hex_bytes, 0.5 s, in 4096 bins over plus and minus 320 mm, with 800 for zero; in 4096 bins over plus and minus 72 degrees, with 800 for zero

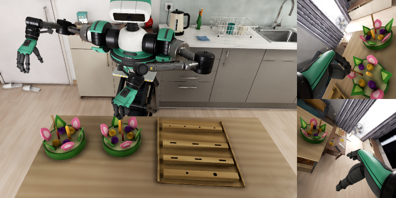R -593 538 988, 0 100 0, -26 0 -97, 96, tips 15 -12 123, 21 106 124, 4 106 125, -13 107 122, -28 104 102. L -99 605 687, -1 100 -1, 63 1 77, 0, tips 16 -41 124, 24 -51 125, 6 -55 125, -10 -41 63, -21 -40 58. Base. Camera 1630, 2 60 80, 100 -3 0

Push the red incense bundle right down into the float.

8008008008008008000008008008008008008008008008008008008008008008008018017E9800800800FFF7FF80C8058047F97FE8008008007FA7FA7EB7FE7FC7EF800800800
